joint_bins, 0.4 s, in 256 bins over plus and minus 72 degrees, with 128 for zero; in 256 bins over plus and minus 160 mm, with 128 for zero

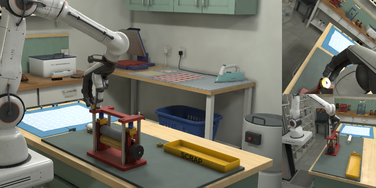R joints 7 5 112 16 83 -133, 499 80 241, 0 0 -100, 8 100 0, 28, tips 22 42 177, 34 93 178, 9 91 177, -14 60 80, -31 60 72. Torso joints 578. Base. Camera -561 -1324 660, 67 71 -21, 73 -68 1

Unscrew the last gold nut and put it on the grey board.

124 105 152 146 79 196 70 128 126 128 128 128 128 128 129 128 128 127 137 128 125 134 128 128 128 128
